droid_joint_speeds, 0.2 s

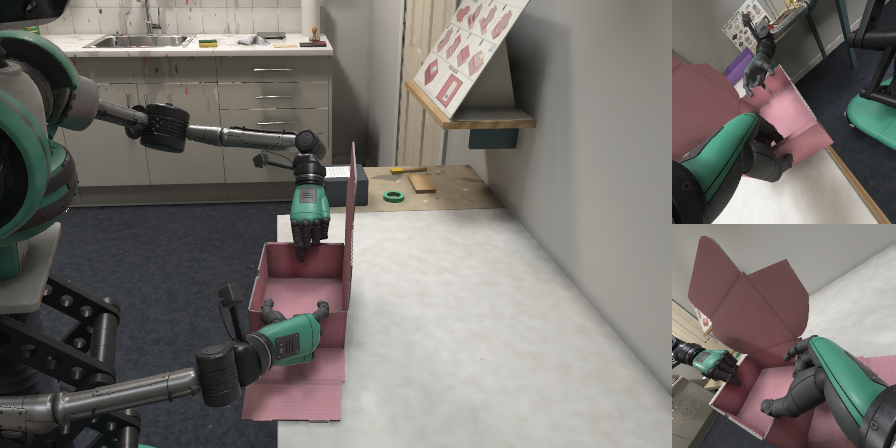R joints -13 13 9 112 86 -46 9, 448 -152 875, 20 95 -22, 98 -21 0, 48, tips 21 4 125, 16 89 126, 6 43 72, -10 41 64, -21 39 58. L joints 64 29 -62 72 100 -78 -74, 508 61 855, -3 -7 -100, 28 96 -7, 0, tips 16 -40 122, 16 -60 125, 7 -45 62, -10 -43 56, -22 -42 51. Torso joints 262. Base. Camera 279 -937 1415, 26 86 -43, 96 -28 1

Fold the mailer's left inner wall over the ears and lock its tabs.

[-0.19, -0.03, 0.08, 0.37, -0.25, 0.18, 0.35, 0.47, 0.000, -0.006, -0.002, 0.002, 0.009, 0.002, 0.000, 0.000, 0.000, 0.000, 0.000, 0.000, -0.001, 0.000, 0.005, 0.02, 0.04, 0.02, 0.09, 0.01, -0.03, 0.07, 1.00, -0.004, 0.030, 0.011, -0.005, -0.030, 0.008, 0.000, 0.000, 0.000, 0.000, 0.000, 0.000, 0.000, 0.000, 0.000, 0.000, 0.000, 0.000, 0.00]
